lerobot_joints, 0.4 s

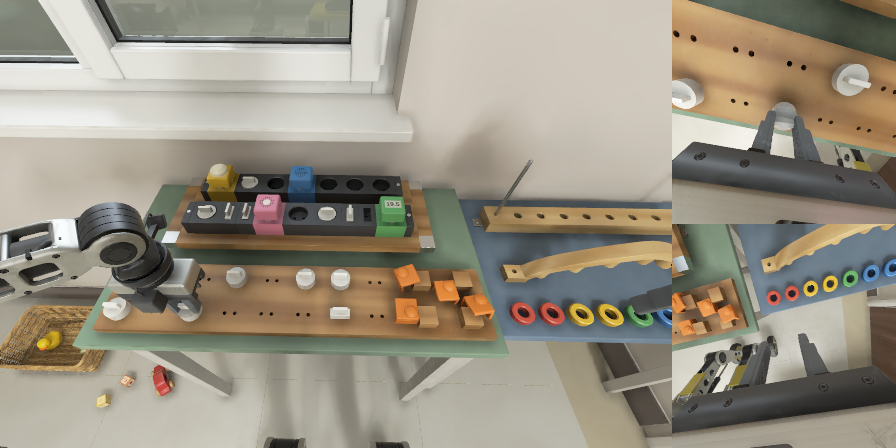R joints 82 110 -88 138 -97 76 -151, 268 -392 206, 17 0 -98, 0 -100 0, 40. L joints 36 67 -65 123 60 -79 55, 313 272 54, 0 0 -100, 1 -100 0, 25. Torso joints 454. Base. Head 2 52. Camera 116 2 541, 62 2 -78, 3 -100 0
{"right_j1.pos": 82.2, "right_j2.pos": 109.7, "right_j3.pos": -87.8, "right_j4.pos": 137.7, "right_j5.pos": -97.1, "right_j6.pos": 75.9, "right_j7.pos": -151.0, "right_grip.pos": 36, "left_j1.pos": 36.1, "left_j2.pos": 67.2, "left_j3.pos": -65.0, "left_j4.pos": 123.0, "left_j5.pos": 59.8, "left_j6.pos": -79.4, "left_j7.pos": 54.9, "left_grip.pos": 22, "t1.pos": 454.1, "forward.pos": 0.0, "left.pos": 0.0, "turn_left.pos": 0.0, "pan.pos": 1.6, "tilt.pos": 51.6}

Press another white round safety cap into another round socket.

{"right_j1.pos": 82.2, "right_j2.pos": 109.7, "right_j3.pos": -87.8, "right_j4.pos": 137.7, "right_j5.pos": -97.1, "right_j6.pos": 75.9, "right_j7.pos": -151.0, "right_grip.pos": 36, "left_j1.pos": 44.2, "left_j2.pos": 61.8, "left_j3.pos": -60.8, "left_j4.pos": 123.7, "left_j5.pos": 66.5, "left_j6.pos": -90.8, "left_j7.pos": 57.2, "left_grip.pos": 0, "t1.pos": 454.1, "forward.pos": 0.0, "left.pos": 0.0, "turn_left.pos": 0.0, "pan.pos": 1.6, "tilt.pos": 51.5}
